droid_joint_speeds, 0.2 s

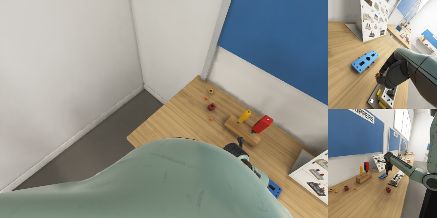R joints 42 -12 125 -36 -93 58, 270 -323 109, 0 -6 -100, -30 -95 6, 4, tips 20 39 148, 22 69 150, 8 55 76, -14 52 67. Torso joints 773. Base. Camera 95 16 887, 49 12 -86, 24 -97 0

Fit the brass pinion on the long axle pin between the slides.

[0.65, -0.35, 0.27, 0.13, 0.24, -0.19, 1.00, 0.000, 0.000, 0.000, 0.000, 0.000, 0.000, 0.000, 0.000, 0.000, 0.000, 0.000, 0.000, 0.000, 0.000, 0.000, 0.00]
